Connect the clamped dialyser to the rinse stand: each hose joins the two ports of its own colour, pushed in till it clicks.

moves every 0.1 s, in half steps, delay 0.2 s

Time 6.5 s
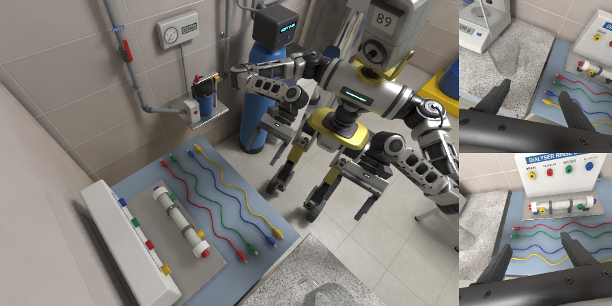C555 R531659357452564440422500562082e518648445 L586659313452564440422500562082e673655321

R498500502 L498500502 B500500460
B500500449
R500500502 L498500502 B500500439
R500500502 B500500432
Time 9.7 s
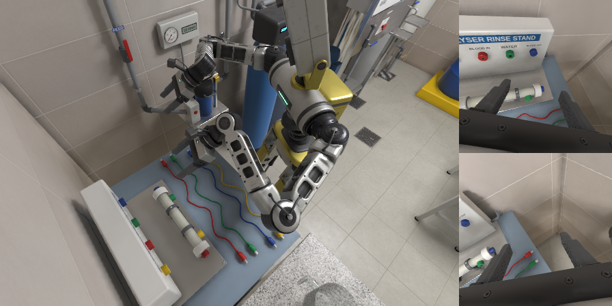C555 R445659415427564477470500595082e484648495 L466659348427564477470500595082e542655307

R501500496 L501502496 B501500563
R502500498 B501500568
L500500498 B500500570
B500500567
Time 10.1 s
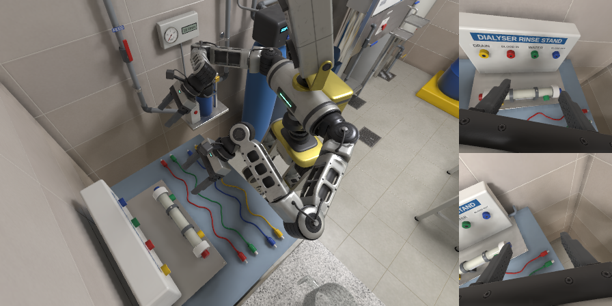C555 R448659395431564467457500590082e475648480 L479659332431564467457500590082e560655302

B500500560
B500500549
L498500502 B500500535
R500500502 B500500518
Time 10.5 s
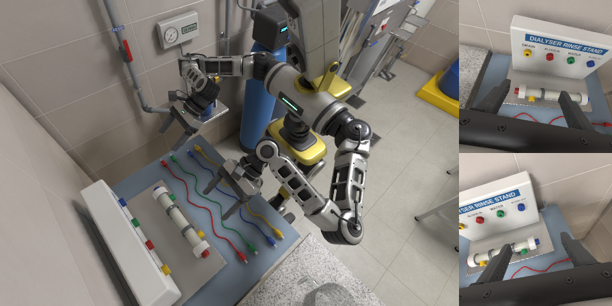C555 R455659372438564455442500581082e465648458 L496659315438564455442500581082e584655299

L497500504
R497500504
L498500502
hold
